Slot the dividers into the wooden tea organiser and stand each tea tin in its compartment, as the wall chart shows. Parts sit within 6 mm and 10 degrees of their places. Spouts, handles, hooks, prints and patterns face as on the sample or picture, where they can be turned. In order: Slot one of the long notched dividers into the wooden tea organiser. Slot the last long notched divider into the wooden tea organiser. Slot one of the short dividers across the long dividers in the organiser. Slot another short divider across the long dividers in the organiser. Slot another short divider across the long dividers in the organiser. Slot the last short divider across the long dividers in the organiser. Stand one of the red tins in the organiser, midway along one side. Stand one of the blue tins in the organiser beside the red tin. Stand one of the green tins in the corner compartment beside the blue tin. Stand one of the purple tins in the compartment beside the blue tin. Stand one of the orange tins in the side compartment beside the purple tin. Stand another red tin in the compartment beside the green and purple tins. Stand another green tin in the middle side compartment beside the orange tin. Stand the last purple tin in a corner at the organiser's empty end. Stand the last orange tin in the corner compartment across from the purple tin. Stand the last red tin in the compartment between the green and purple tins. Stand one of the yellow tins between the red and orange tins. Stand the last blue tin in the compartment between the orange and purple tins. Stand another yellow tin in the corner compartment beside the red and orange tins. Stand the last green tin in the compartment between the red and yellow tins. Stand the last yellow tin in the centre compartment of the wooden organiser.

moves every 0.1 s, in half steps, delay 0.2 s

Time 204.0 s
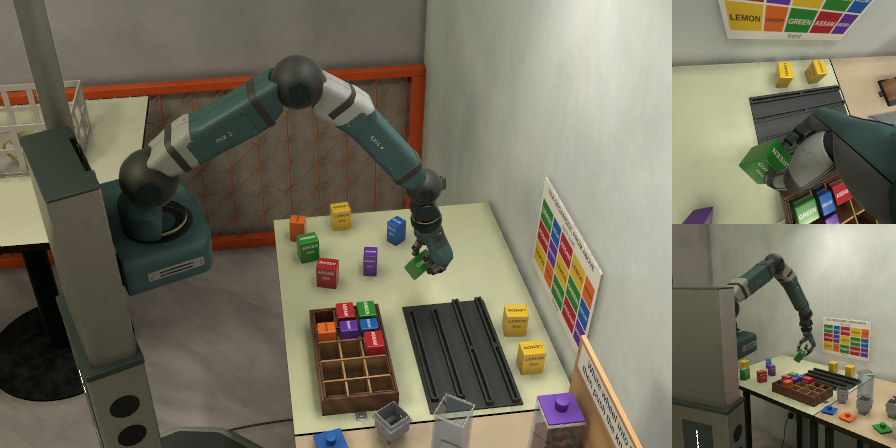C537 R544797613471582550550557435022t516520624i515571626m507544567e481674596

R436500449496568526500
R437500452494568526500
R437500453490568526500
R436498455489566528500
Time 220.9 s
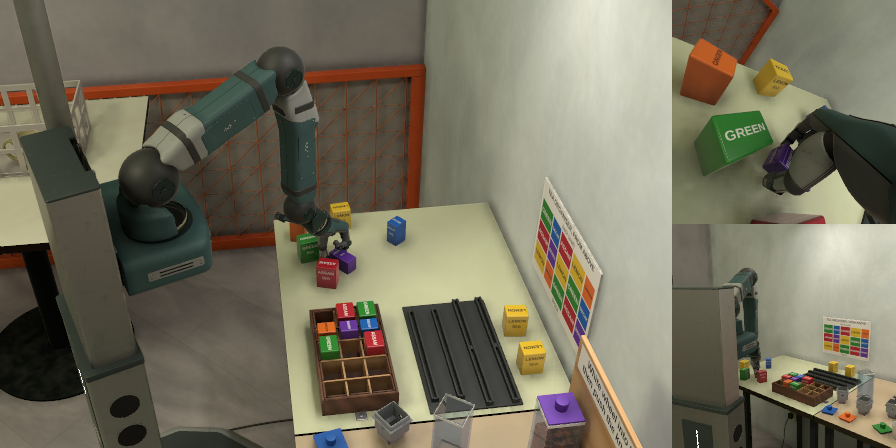C537 R497830663506600494569500572027t515517625i515576626m506544574e471690638

Rt500505500i500494500
Rt500505500i500494500
Rt500501499i500498499
Rt501505499i501494499m500500499
Rm500500497
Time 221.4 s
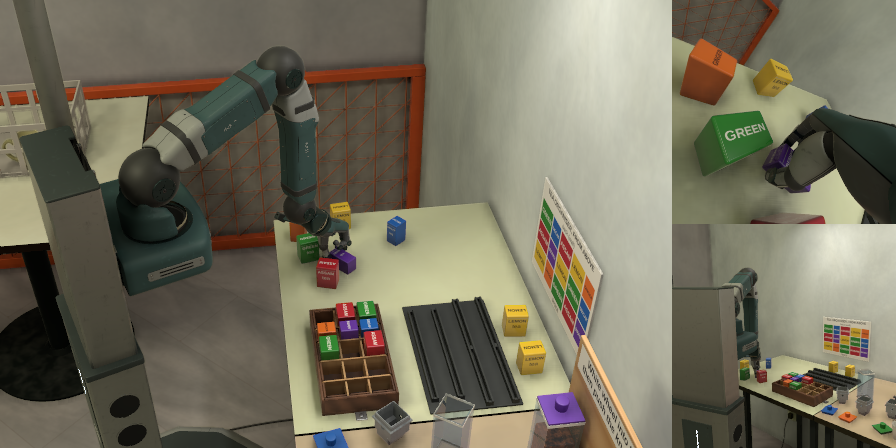C537 R497830663506600494569500572018t515524625i515569626m506544574e471690638

Rt501506499i501494499
Rt500506499m500500497
Rm500500497
Rm500500497
hold
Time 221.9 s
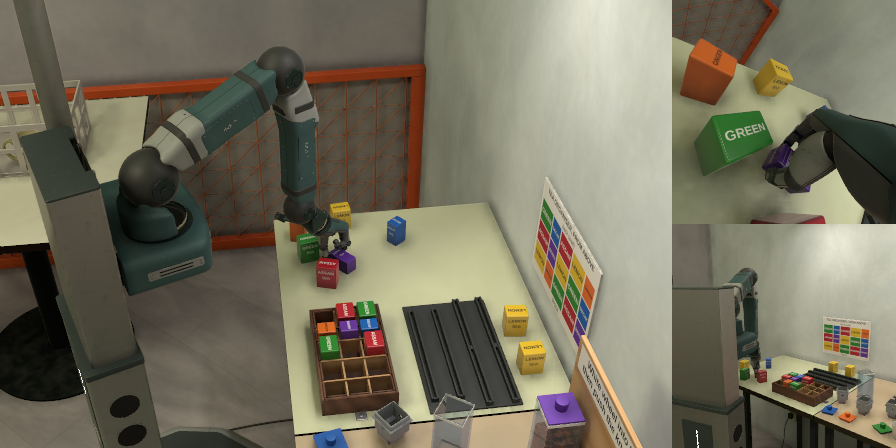C537 R497830663506600494569500572017t515524625i515568626m506544570e471690638

Rt500505499m500500498
Rt500504499i500496499
R500498500i500497499
R500492500t500503499m500500501
R500486500m500500502
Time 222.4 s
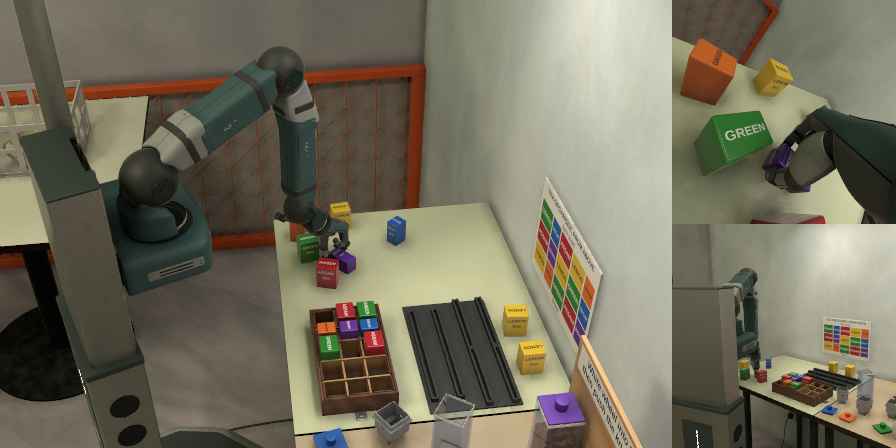C537 R497830663506600494569500572017t515524624i515569625m507544567e471690638

R500482500t500503500i500497500m500500503
R500480500t500503500
R500478500
R500478500m500500501
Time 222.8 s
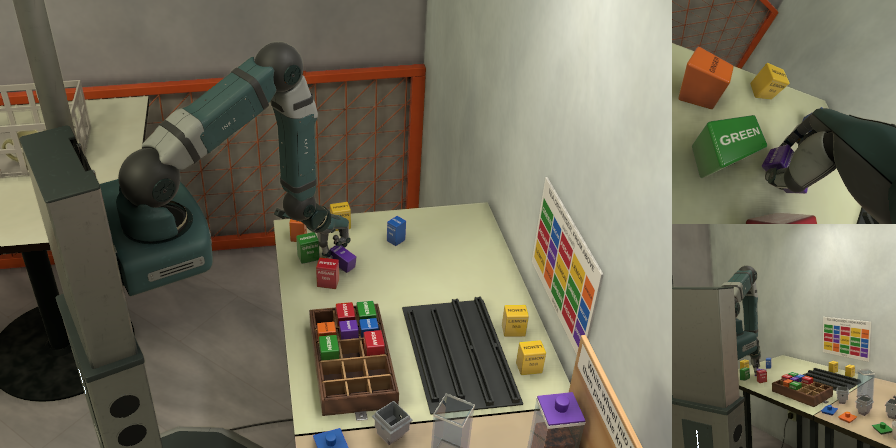C537 R497827663506600494569500572018t515524624i515569626m507544570e470686637

R501480498m500500501
R501478498
R500478500m500500501
R500480500
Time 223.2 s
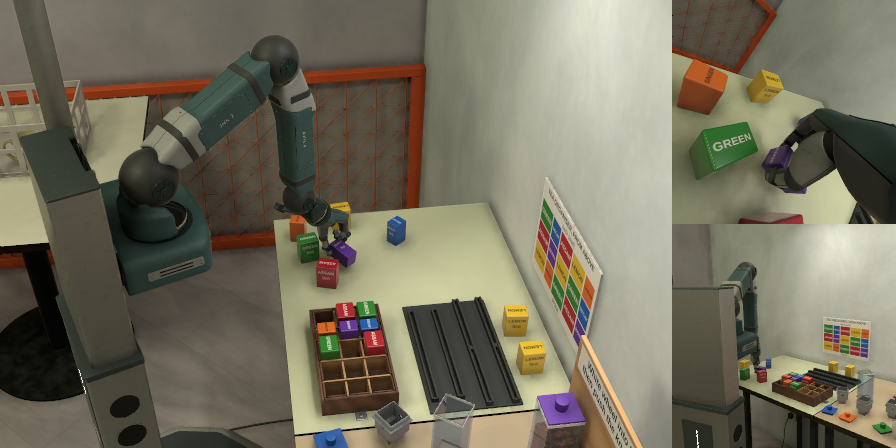C537 R497822663506600494569500572018t515524625i515569626m507543570e469682636

R500484500
R500486500
hold
hold
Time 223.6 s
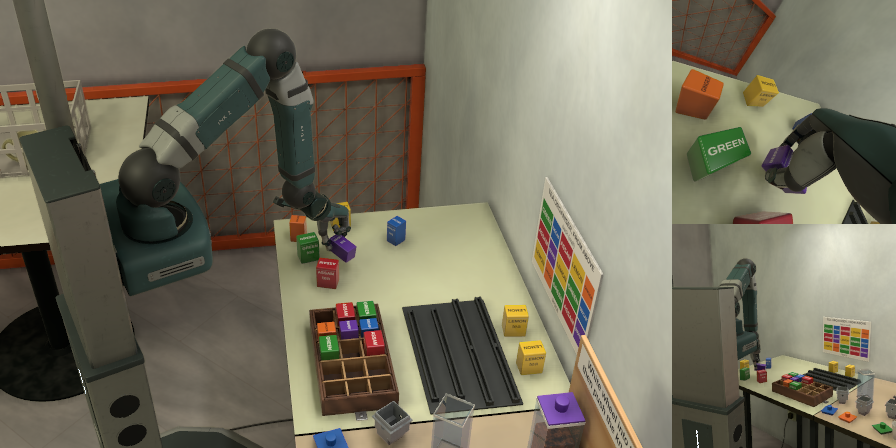C537 R497818663506600494569500572018t515524625i515569626m507543571e467678635

hold
R505488498504506500500
R511478494511514500500
R518482488519526501500i501496499
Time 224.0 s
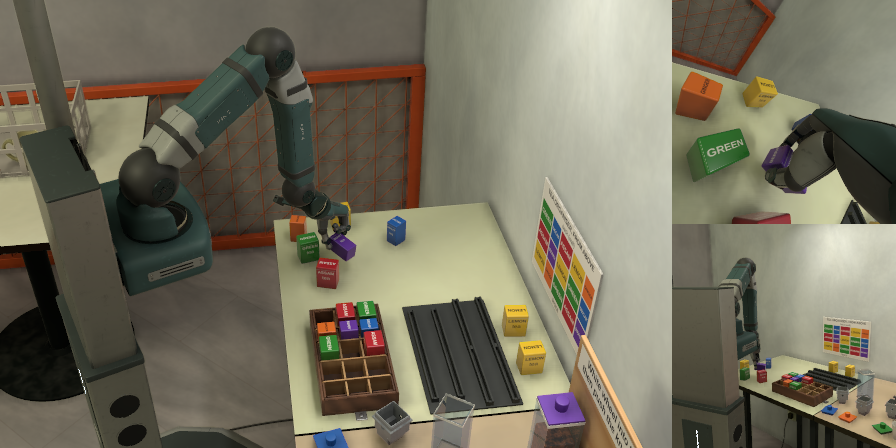C537 R498817663506600495570499571018t515524625i515569626m507543571e467677634

R526494484527534502500
R528500483532538502500m500500499
R529502481534540501500
R529502481536538501500
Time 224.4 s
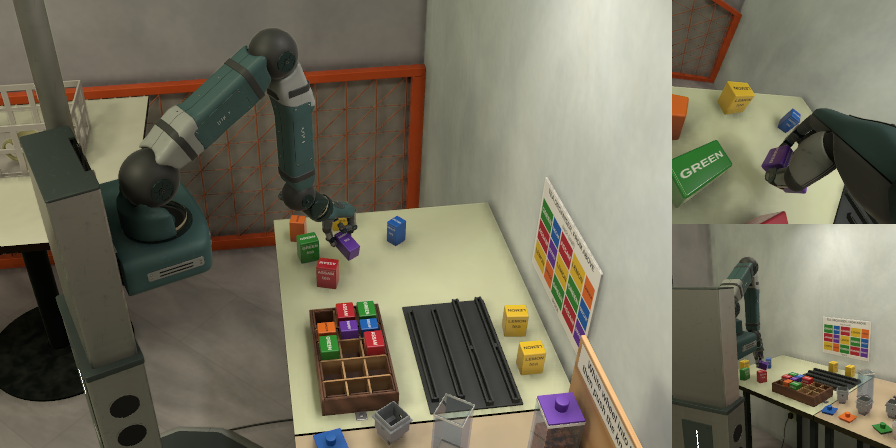C537 R502815661506599512585489552018t515523625i515569626m507543571e470678632

R529502481536536501500
R529502481536536501500
R529504481538536502500
R529504481540534501500
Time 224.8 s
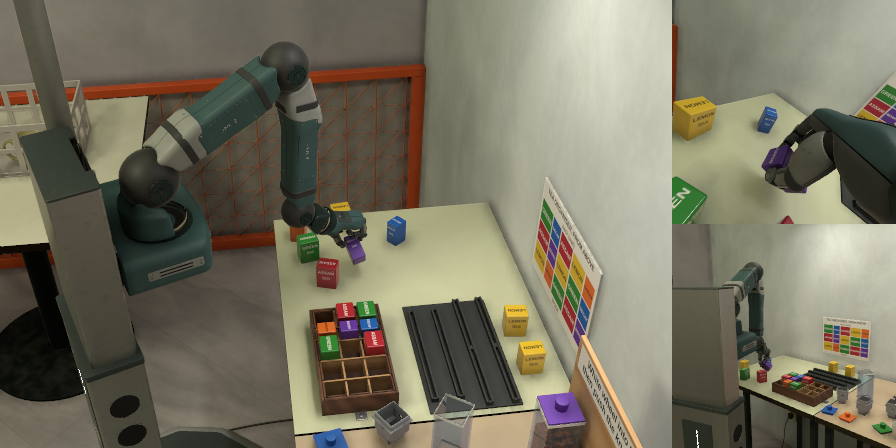C537 R509815658511593536596480522018t515523625i515569625m507543570e476685629

R529504481540532501500
R527504481540530501500
R529504481543528500500
R529506481545528501500
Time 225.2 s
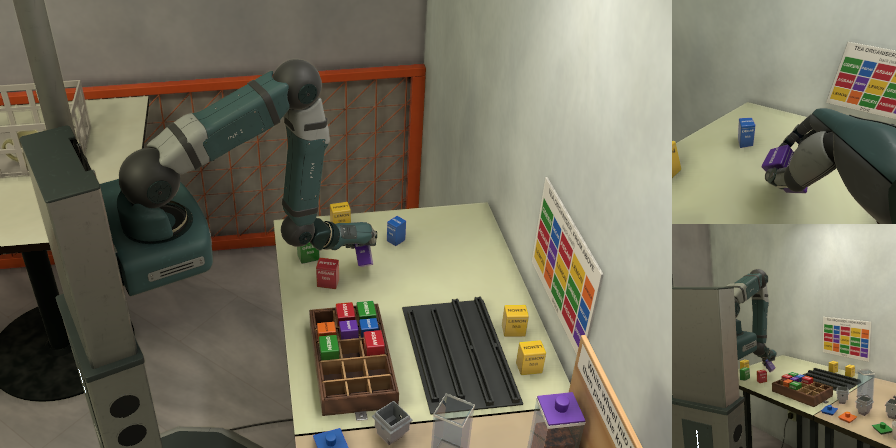C537 R515815655522578559597479492018t515523625i515569625m507543570e481694627

R529508481545526501500
R529508481545524501500
R529506481545522501500
R528508483545520501500
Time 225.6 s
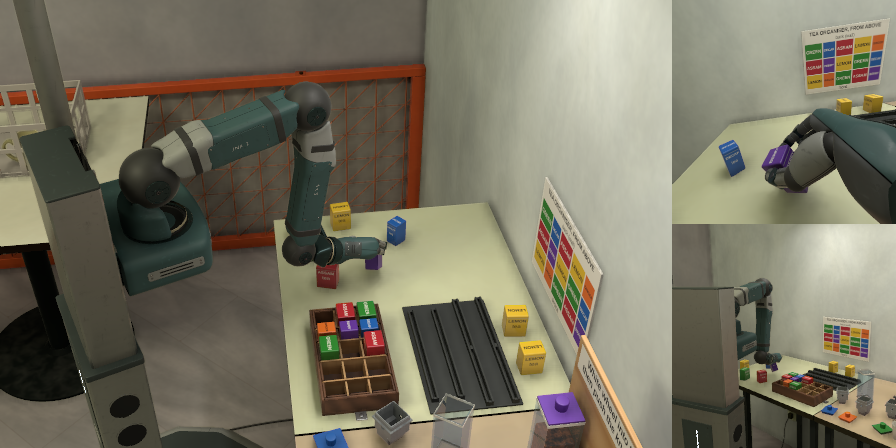C537 R522816652534555576594487467018t515523625i515569625m507543570e485706624

R527510485543516500500
R519518490529510498500
R509522493513504499500
R502518494504502500500
